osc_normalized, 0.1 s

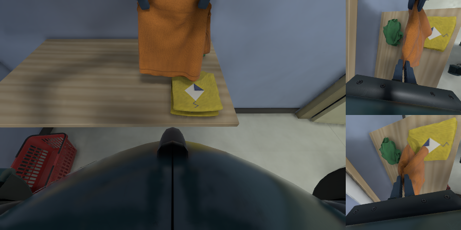R 494 -71 1084, 49 17 -85, -87 -1 -50, 7. L 490 65 1083, 49 -19 -85, -87 1 -50, 6. Base. Head 0 55. Camera 101 0 1182, 57 0 -82, 0 -100 0

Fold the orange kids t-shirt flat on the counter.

[0.000, 0.000, 0.000, 0.000, 0.000, 0.000, 0.89, 0.000, 0.000, 0.000, 0.000, 0.000, 0.000, 0.90, 0.000, 0.024, 0.000, 0.000, 0.000]
